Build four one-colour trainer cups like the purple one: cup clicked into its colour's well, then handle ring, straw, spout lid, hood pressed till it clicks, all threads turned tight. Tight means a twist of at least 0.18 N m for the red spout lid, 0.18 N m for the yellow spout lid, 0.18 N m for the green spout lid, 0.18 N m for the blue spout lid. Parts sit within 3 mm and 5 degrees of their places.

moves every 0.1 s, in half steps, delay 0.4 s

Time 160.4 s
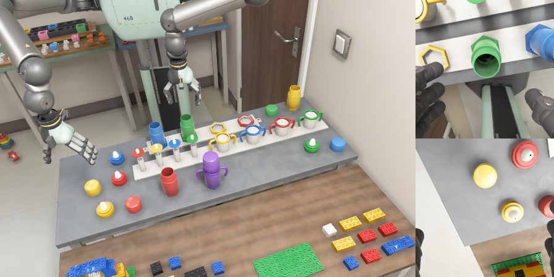C543 R375680429501600500600499505126t500425645i523574647m500574647r477574647e337578487 L463681502500600500400500495084t500552645i523450646m500450647r477450646e530581499

B488500571
B488500573
B488500573
B488500572
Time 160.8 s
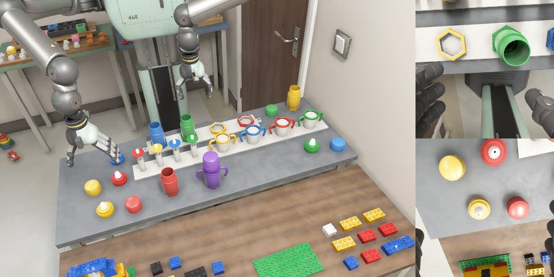C543 R398680426501600500598499520126t500425645i523574647m500574647r477574647e352578479 L475681512500600500402500480084t500552645i523450646m500450647r477450646e541581518

B489500566
B490500560
B492500551
R497498501500500500500 B494500539
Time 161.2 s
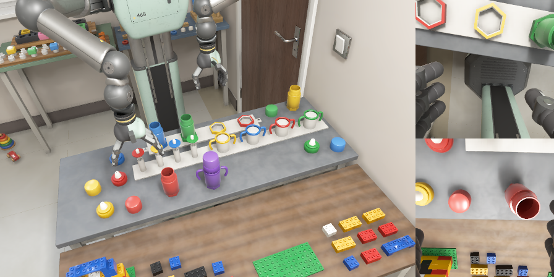C543 R434680430501600500591500541126t500425645i523574647m500574647r477574647e378578470 L490681530500600499409499459084t500552645i523450646m500450647r477450646e553581550

B496500526
B498500514
hold
hold
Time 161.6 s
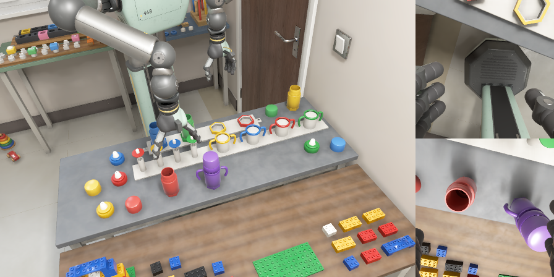C543 R463679438500600500582500557126t500425645i523574647m500574647r477574647e400578467 L499681547500600499418499443084t500552645i523450646m500450647r477450646e557581579

hold
hold
hold
R491498500500510500500t500502500i500498500m500498500r500498500 L513498502500498500500t500501500i500498500m500498500r500498500
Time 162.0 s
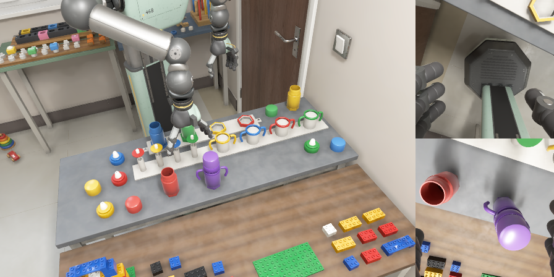C543 R470679441500600500579500561126t500425645i523574647m500574647r477574647e406578467 L501681552500600499421499439084t500552645i523450646m500450647r477450646e558581587

R479498494500524500500t500505500i500495500m500495500r500495500 L531498500500496500500t500503500i500496500m500496500r500496500
R454502484500548500500t500508500i500492500m500492500r500492500 L565500495500494500500
R432508475500574500500t500510500i500490500m500490500r500490500 L600500492500490500500
R425528471500582500500t500510500i500489500m500489500r500489500 L623498490500488500500
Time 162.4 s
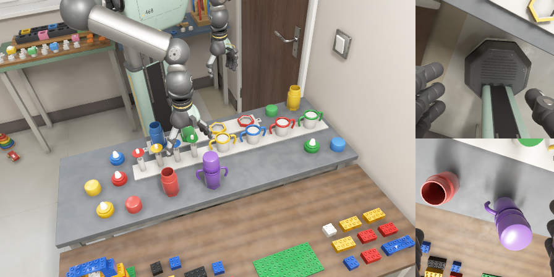C543 R470680441500600500579500561126t500425645i523574647m500574647r477574647e406578467 L500681552500600499421499439084t500552645i523450646m500450647r477450646e558581586

R427550472499580502500t500508500i500489500m500489500r500489500e456538489 L635498489500486500500
R447568480499560502500t500507499i500496499m500496499r500496499 L642500488501484498500
R472572488500534500500t500506499i500496499m500496499r500496499 L644504489501486498500e506502541
R488554496498514499500t500501501i500498500m500498500r500498500 L642522488500486500500e504508522
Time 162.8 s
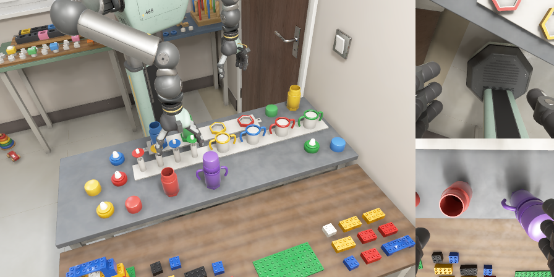C543 R461680437501600500596499529115t500433645i523565647m500565647r477565647e397581465 L515681550499600500424499435090t500555645i523446647m500447647r477446646e562582598

R496532500t500519502i500487501m500487501r500487501 L640540487498486499500
R501510503t500499499i500499500m500499500r500499500 L625560491499488497500
Rt500500499 L609572492499488497500
Rt500495498 L575558493499492497500
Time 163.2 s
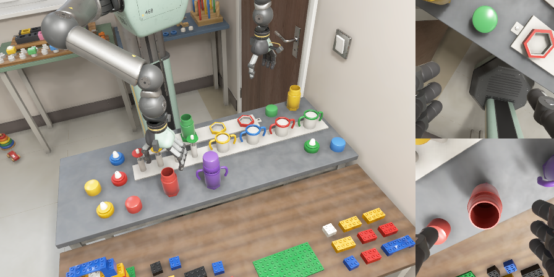C543 R450694432500600500599500485097t500441645i523556646m500556646r477556646e390590463 L545682547499600500431499427091t500555645i523446646m500446647r477446646e565584613

L540534496499496497500
L513512497
L500502500
R496498503
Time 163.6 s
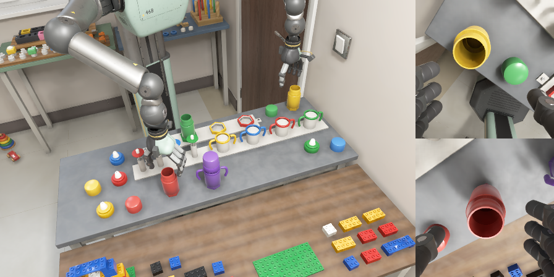C543 R449699432500600499599500483088t500446646i523551647m500551647r477551647e390592463 L574694545499600500439499421091t500555645i523446646m500446647r477446646e566590611

hold
hold
hold
hold
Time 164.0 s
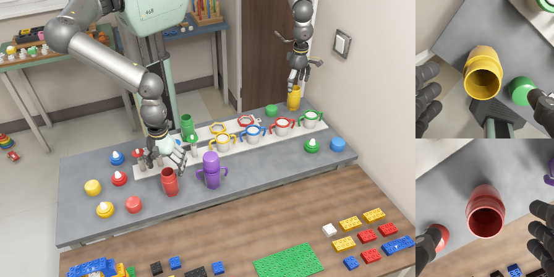C543 R449698432500600499599500483091t500444645i523554646m500554646r477554646e390592463 L580698544499600499441499420091t500555645i523446646m500446647r477446646e566593609

R498500499
hold
R499498502
hold
hold
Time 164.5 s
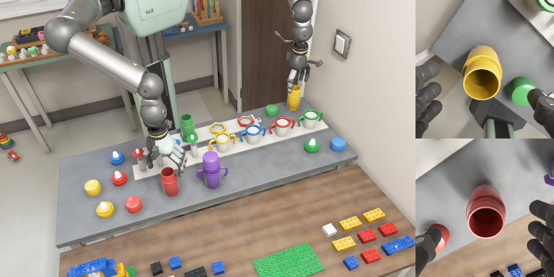C543 R449699432500600499599500483091t500444645i523554646m500554646r477554646e390592463 L580699544500600499441499420091t500555645i523446646m500446647r477446646e566593609

R499524502t500507500i500496500m500496500r500496500 L498524504t500494500i500504500m500503500r500504500
R499550502503500499500t500511500i500492500m500492500r500492500 L499550506t500491500i500507500m500507500r500507500
R499562502t500513500i500489500m500489500r500489500 L500562504t500488500i500510500m500510500r500511500
R499558502i500489500m500489500r500489500 L499560502i500511500m500511500r500511500
R499544502i500489500m500489500r500489500 L499544502498500499500i500512500m500511500r500512500
R498524504t500504500i500488500m500488500r500488500 L498522504t500496500i500512500m500512500r500512500
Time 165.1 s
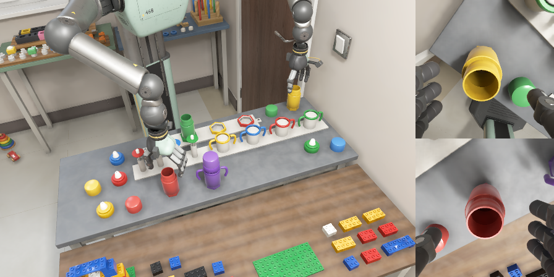C543 R449701432500600499599500483090t500446645i523553646m500553646r477553646e391593463 L580701544500600499441499420090t500554645i523447646m500447647r477447646e566594609

R498508504t500504500i500488500m500488500r500488500 L496506503t500495500i500512500m500512500r500512500
Rt500507500i500488500m500488500r500488500 Lt500493500i500512500m500512500r500512500
Rt500509500i500489500m500489500r500489500 Lt500491500i500511500m500512500r500511500
Rt500499500i500495500m500501500r500495500 L500498500t500501500i500505500m500500499r500505500
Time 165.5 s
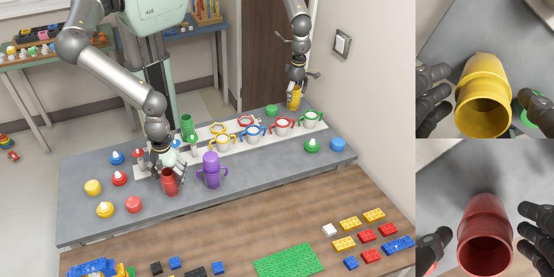C543 R450713432500600501599500483066t500457645i523541646m500541646r477541646e394601463 L580713545500600499441499420067t500544645i523459646m500459647r477459646e566601606

Rt500501500i500501500m500499500r500501500 Lt500499500i500501500m500502499r500501500
Rt500520496i500493498m500489497r500493498 Lt500481496i500507498m500512497r500507498
R499496502t500539487i500483494m500478494r500483494 Lt500462487i500517494m500522494r500517494
R500488504t500549477i500476491m500471490r500475491 Lt500451477i500524491m500530490r500524491
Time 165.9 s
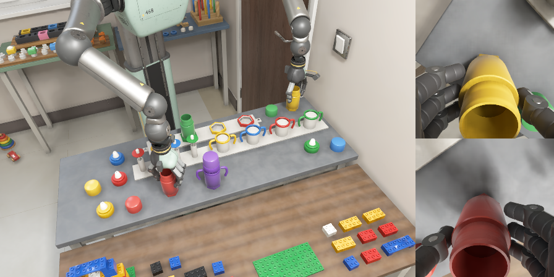C543 R450715432500600501599500483052t500461645i523527646m500530647r477527646e394602463 L580714545500600499441499420053t500540645i523473647m500469647r477473646e566601606

R504474509i500480492m500469489r500474490e507482499 Lt500454478m500532490r500521492
R520446528500504500500t500547477i500478492m500466488r500472490 Lt500453478i500524491m500534489r500524491
R541418552500508500500 Lt500454478
R564400579500510500500
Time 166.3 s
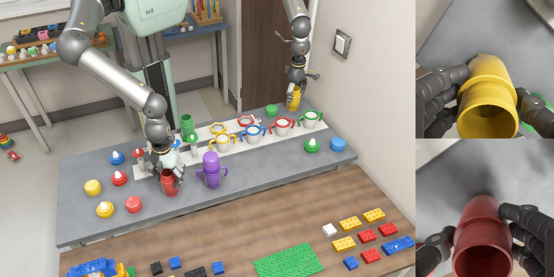C543 R450714432500600501599500483049t500464645i523522645m500531647r477525646e394602463 L580715545500600499441499420050t500536644i523477646m500468647r477478646e566601606

R581390598500512500500e540444509
R589388607499514502500
R590398606499514502500e576440522
R589420607502514501500e584446529
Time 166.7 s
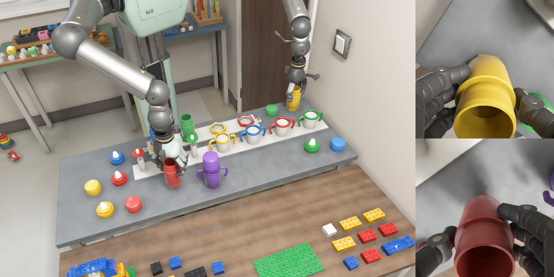C543 R455704438501600501598499480048t500465644i523521645m500531647r477525646e394595463 L580715545500600499441499420049t500535644i523477646m500468647r477478645e566601606

R588446606502516501500e590448538
R588474606500516500500e598472542
R589498607500514500500e601500544
R588532606500514500500e605532546
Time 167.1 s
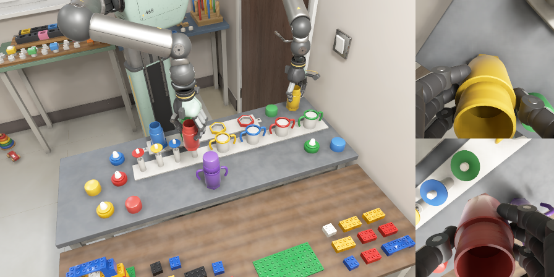C543 R474680460501600500596499471048t500465644i523521645m500531647r477525646e404582466 L580715545500600499441499420049t500535644i523477646m500468647r477478645e566601606

R587558604501514498500e606554551
R588584606501514498500e609568563
R587600604499514497500e606582578
R581598598499514497500e594592585 Le500498491
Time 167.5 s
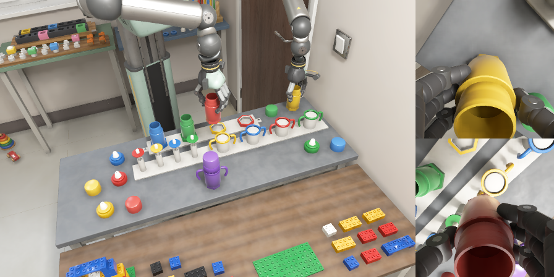C543 R494674484500600500592500460048t500465644i523521645m500531647r477525646e425576475 L580715545500600499441499420049t500535644i523477646m500468647r477478645e566601606

R571586587499512497500e576586585
R548560560499508497500e553556569
R523534530
R507512508
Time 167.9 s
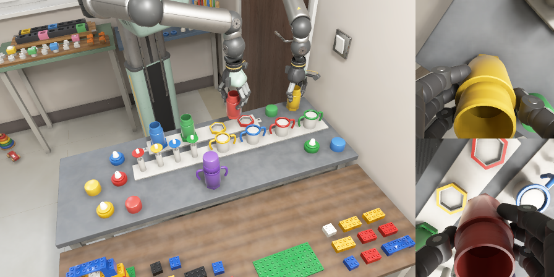C543 R514691507499600500587501450048t500465644i523521645m500531647r477525646e449590489 L580715545500600499441499420049t500535644i523477645m500468647r477478645e566601606

hold
hold
hold
hold
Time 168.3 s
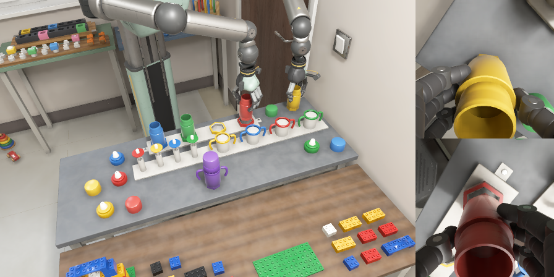C543 R526705521500600500583500445048t500465644i523521645m500531647r477525646e460602503 L581715545500600499441499420049t500535644i523477645m500468647r477478645e566601606

hold
R496496500500502500500
R494496499
hold
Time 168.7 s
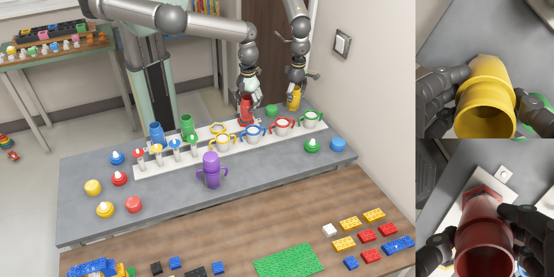C543 R526706521500600500583500445048t500465644i523521645m500531647r477525646e461603504 L580715545500600499441499420049t500535644i523477646m500468647r477478645e565601606

hold
hold
R492504503499500497500
R489510504497498496500
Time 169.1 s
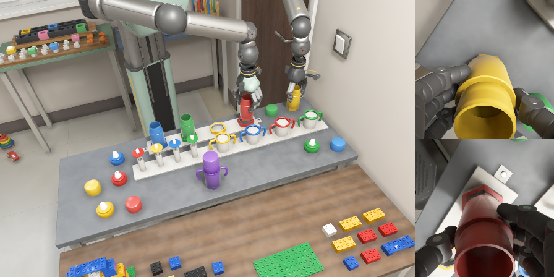C543 R526706521500600500583500444048t500465644i523521645m500531647r477525646e460603503 L580715545500600499441499420049t500535644i523477646m500468647r477478645e566601606

R492518503
R496522503
R496522503
R497520501
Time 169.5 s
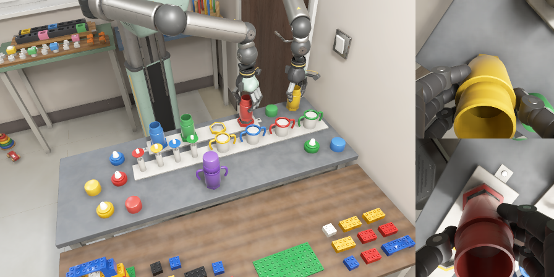C543 R525707521501600499583499444048t500465644i523521645m500531647r477525646e460603503 L580715545500600499441499420049t500535644i523477645m500468647r477478645e566601606

R496520500e499528506
R496518500e497528505
R496526500
R496532500500500500500m500469490r500474491
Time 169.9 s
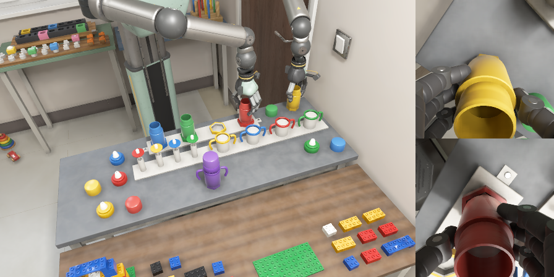C543 R525711522502600499583498445048t500465644i523521645m500531647r477525646e460606503 L580715545500600499441499420049t500535644i523477645m500468647r477478645e566601606

R496532503
hold
R496528500
R496522500
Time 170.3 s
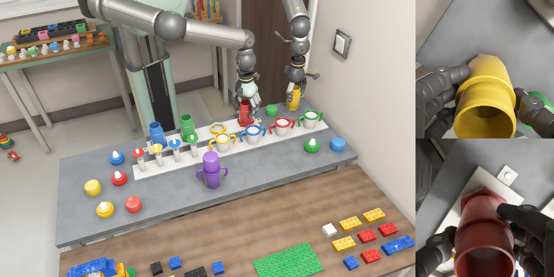C543 R525713521502600499583497445048t500466644i523521645m500531647r477525646e460609503 L580714545500600499441499420049t500535644i523477646m500468647r477478645e565600605

R496514500
R496508500
hold
R495508502
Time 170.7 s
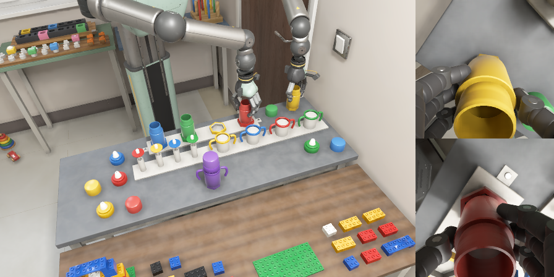C543 R525713521502600499583497445048t500466644i523521645m500531647r477525646e460609503 L580715545500600499441499420049t500535644i523477646m500468647r477478645e565601605

hold
hold
R497502501
R497498501
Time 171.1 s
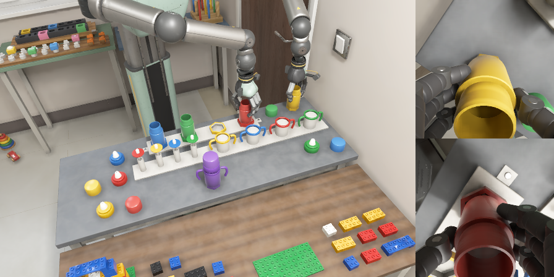C543 R525713521502600499583497445048t500466644i523521645m500531647r477525646e460609503 L580715545500600499441499420049t500535644i523477646m500468647r477478645e565601605

R497496501 Lt500454479m500535488
R497494501
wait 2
Rt500526492i500488496m500483496r500486496
Rt500499500i500499500m500499500r500499500
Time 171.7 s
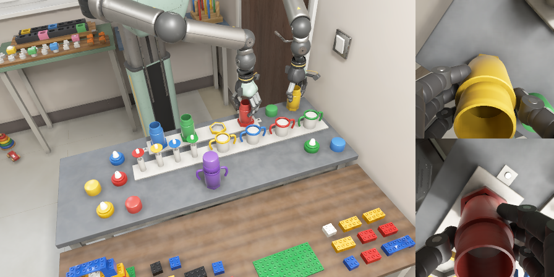C543 R525712521502600499583497445048t500466644i523521645m500531647r477525646e459609502 L580715545500600499441499420049t500535644i523477645m500468647r477478645e565601605

Ri500501500m500501500r500501500
hold
Rt500501500i500501500m500501500r500501500
R495496502t500501500i500501500m500501500r500501500
R495490502t500497500i500505500m500505500r500505500
R496478500t500491500i500515500m500508499r500513499
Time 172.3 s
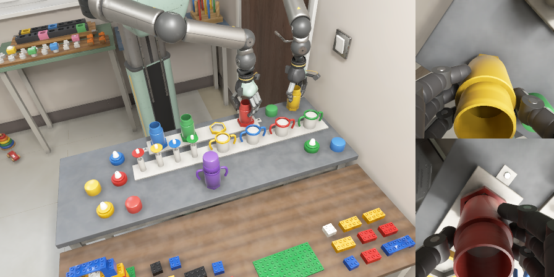C543 R525712521502600499583497445052t500463644i523522646m500532647r477526647e459609502 L580715545500600499441499420049t500535644i523477645m500468647r477478645e566600606

R496454498t500487500i500520500m500510499r500517499
R497434496500496500500t500487501i500519501m500511500r500516500
R502424487500482500500t500488500i500515500m500511500r500513500
R508428475500464500500t500492500i500509500
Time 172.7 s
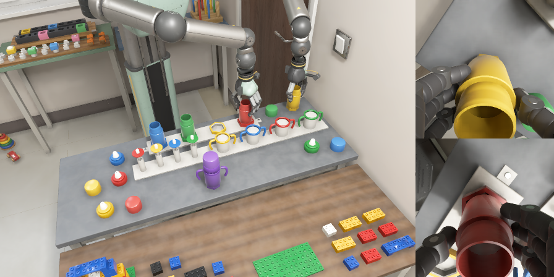C543 R525711522502600499583498445056t500462644i523526646m500536647r477530647e459608502 L580715545500600499441499420049t500535644i523477645m500468647r477478645e565600606

R515448456499438502500t500496500i500505500e506450510
R519470440499416502500t500499500r500502500e512458521
R521486436499404502500t500501500e514474525
R517494439499400502500t500502500e514482525
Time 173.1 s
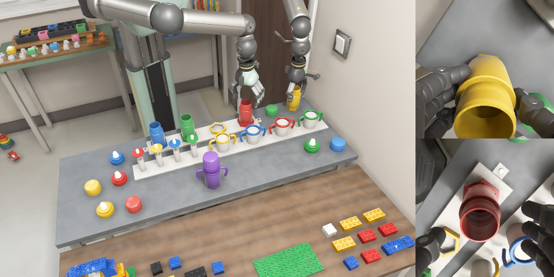C543 R526696520502600499588497453083t500448645i523547646m500548647r477548647e458601500 L580715545500600499441499420049t500535644i523477645m500468647r477478645e565600605

R512498445499398502500
R506498452499398502500
R501500458500396500500e507514508
R496506467500398500500e504532502
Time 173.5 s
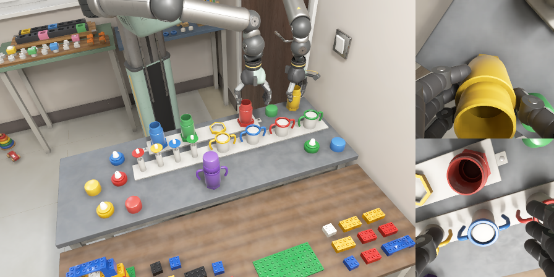C543 R530691507501600499599499516087t500446645i523550647m500551647r477551646e459591502 L580715545500600499441499420049t500535644i523477645m500468647r477478645e566600606

R489526472499396502500e505546498
R485546481499398502500e503552504
R484558487500410500500e503556499
R484564492500422500500e506558505
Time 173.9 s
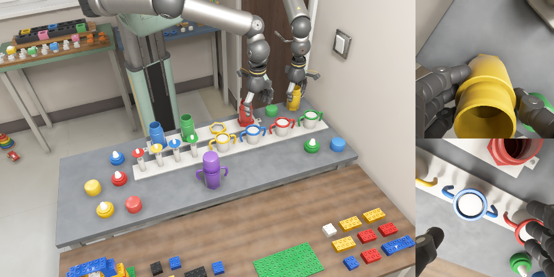C543 R532691497501600500559499581086t500447645i523551647m500551647r477551646e461589505 L580714545500600499441499420049t500535644i523477645m500468647r477478645e565600605

R487550496500446500500e502548510
R492526498500470500500e504530513
R493510501e505518512
hold
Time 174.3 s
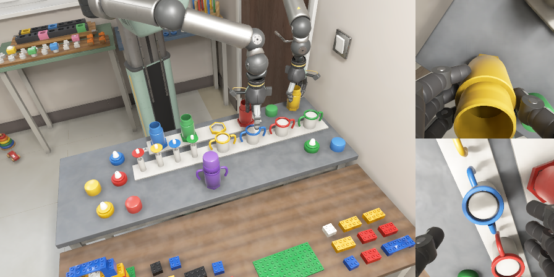C543 R530702492500600500491500600086t500447645i523551647m500551647r477551646e461599503 L580715545500600499441499420049t500535644i523477645m500468647r477478645e565600606

R495498502500500500500
hold
hold
hold
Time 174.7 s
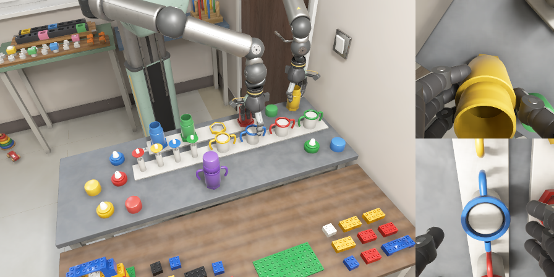C543 R529708492500600500471500596086t500447645i523551647m500551647r477551646e461606504 L580715545500600499441499420049t500535644i523477645m500468647r477478645e566600606

hold
hold
R492498503
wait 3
R496508500t500504500i500496500m500496500r500496500
R496520500t500507500i500493500m500493500r500493500
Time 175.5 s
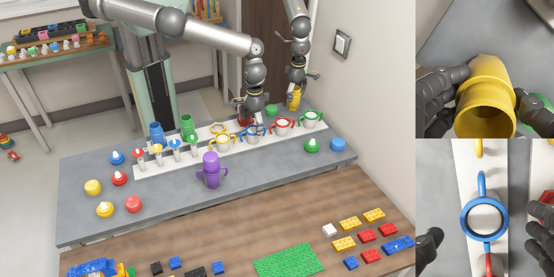C543 R529708492500600500471500596086t500447645i523551647m500551647r477551646e461606504 L580715545500600499441499420049t500535644i523477645m500468647r477478645e566600606

R496524500t500510500i500490500m500490500r500490500
R497522501t500510500i500489500m500489500r500489500
R495518502t500508500i500488500m500488500r500488500
R495510502t500506500i500488500m500488500r500488500
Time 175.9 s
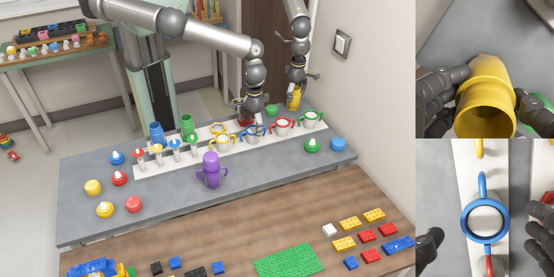C543 R529710492500600500471500596083t500449645i523549647m500549647r477549646e461606504 L580715545500600499441499420049t500535644i523477645m500468647r477478645e566600606

Rt500507500i500494500m500490500r500490500
Rt500500501i500495500m500501500r500495500
Rt500508499i500496499m500496499r500497499
Rt500528493i500486497m500485497r500488497
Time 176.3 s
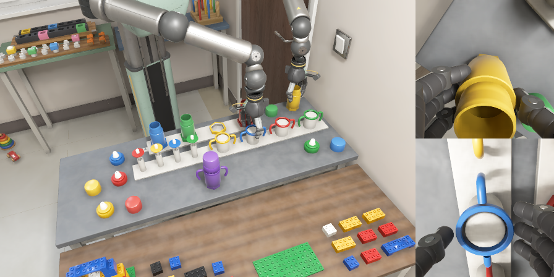C543 R529714492500600500471500596061t500458645i523536647m500537647r477536647e462611507 L580715545500600499441499420049t500535644i523477645m500468647r477478645e566600606

Rt500544483i500478494m500474494r500479494
R495490502t500547478i500477492m500469491r500477492
R495478502t500548478i500475492m500466490r500475492 L497496501t500454480m500535487r500525490
R493454501t500547478m500465490r500474492 L496488500
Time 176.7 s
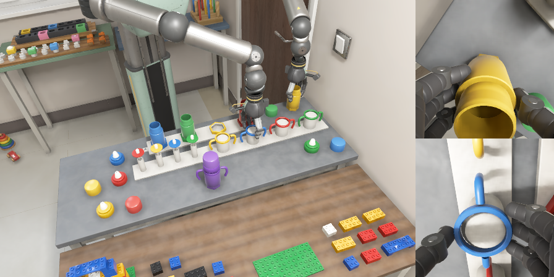C543 R529715492500600500471500596057t500461645i523529646m500536647r477529646e462611507 L580715545500600499441499420049t500535644i523477645m500468647r477478645e566600606

R487430500 L487472498
R469410500 L467442490
R444400501 L441416479
R414402502 L417402470500502500500
